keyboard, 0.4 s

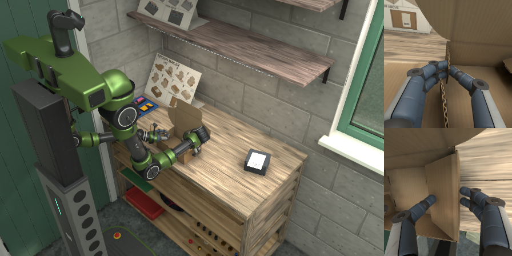R -8 1358 1502, -1 96 29, 75 19 -63, 45, tips 0 -32 145, 12 30 147, -12 30 147. L -149 1365 1647, 67 38 64, 70 -2 -71, 0, tips 0 7 144, 12 -7 145, -12 -7 146. Camera 2274, 0 62 78, 100 0 0

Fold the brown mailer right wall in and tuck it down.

R> a1 f8 w1 k1 z9 thumb 0 -1 0
